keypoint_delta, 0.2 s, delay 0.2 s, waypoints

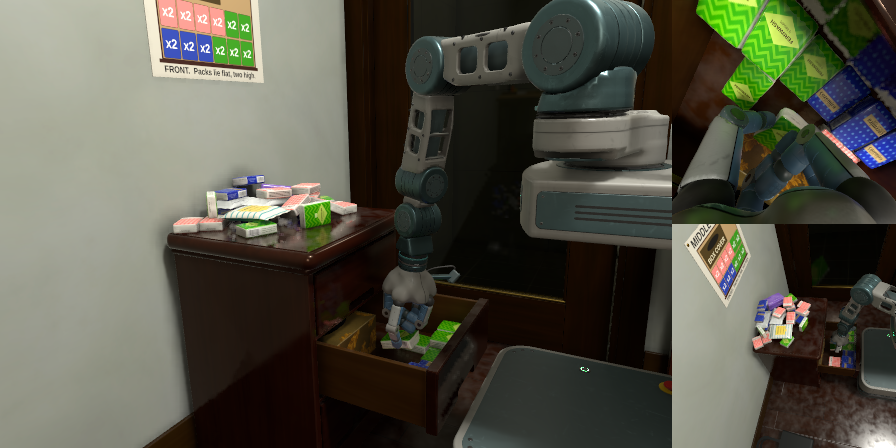R 128 464 923, -10 99 9, -56 2 -83, 37, tips 0 -28 158, -23 0 97, 0 29 158, 15 0 129. Base. Camera 793, -1 23 97, 100 4 0

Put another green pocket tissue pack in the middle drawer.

R501546499497500498502500506t500502499i499500501m500497499r503500498 B500500500
